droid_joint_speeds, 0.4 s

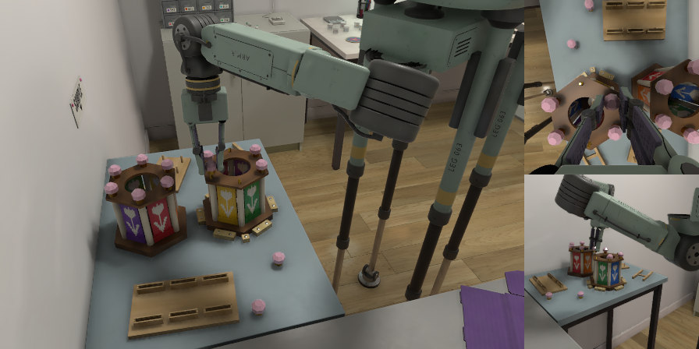R joints -37 113 76 116 70 99 -139, 608 -150 172, 10 15 -98, 84 -54 0, 24. Torso joints 618. Base. Camera 958 420 617, -53 -61 -59, -76 66 -1

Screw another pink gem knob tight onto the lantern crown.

[0.00, -0.02, 0.05, 0.03, 0.04, -0.04, -0.02, 1.00, 0.000, 0.000, 0.000, 0.000]
